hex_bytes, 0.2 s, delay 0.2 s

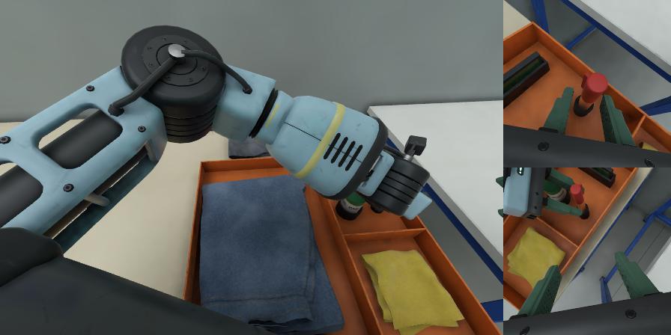R 427 273 180, -33 91 26, 61 0 79, 70. L 318 374 258, 58 70 41, 58 1 -82, 36. Base. Head 16 48. Camera 457, 0 74 67, 100 0 0

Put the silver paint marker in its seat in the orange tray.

8008008008008008005D47FC7F26817EF7F27F493A800800800800800
